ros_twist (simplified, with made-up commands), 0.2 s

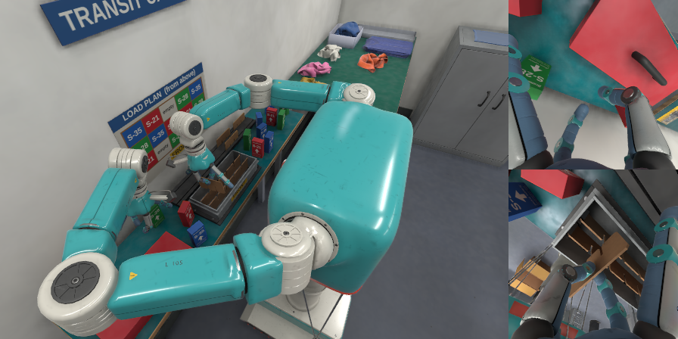R 393 68 124, -17 0 -99, -3 -100 0, 0, tips 0 -5 124, 92 0 113, 0 7 124, -92 0 113. L 459 300 132, 4 24 -97, -99 16 0, 22, tips 0 17 124, 96 0 108, 0 -17 123, -90 0 114. Base. Camera -2 472 744, 33 -60 -73, -88 -47 -2

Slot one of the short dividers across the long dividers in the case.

right_twist: {linear: {x: -0.001, y: -0.004, z: -0.003}, angular: {x: -0.12, y: -0.03, z: -0.09}}
right_gripper: {position: 0.000}
right_thumb: {thumb_x: 0.000, thumb_y: 0.036, thumb_z: -0.028}
right_index: {index_x: -0.009, index_y: 0.000, index_z: 0.009}
right_middle: {middle_x: 0.000, middle_y: -0.063, middle_z: -0.047}
right_ring: {ring_x: 0.009, ring_y: 0.000, ring_z: 0.009}
left_twist: {linear: {x: 0.000, y: 0.000, z: 0.000}, angular: {x: 0.00, y: 0.00, z: 0.00}}
left_gripper: {position: 0.021}
left_thumb: {thumb_x: 0.000, thumb_y: 0.000, thumb_z: 0.000}
left_index: {index_x: 0.000, index_y: 0.000, index_z: 0.000}
left_middle: {middle_x: 0.000, middle_y: 0.000, middle_z: 0.000}
left_ring: {ring_x: 0.000, ring_y: 0.000, ring_z: 0.000}
cmd_vel: {linear: {x: 0.000, y: 0.000}, angular: {z: 0.00}}
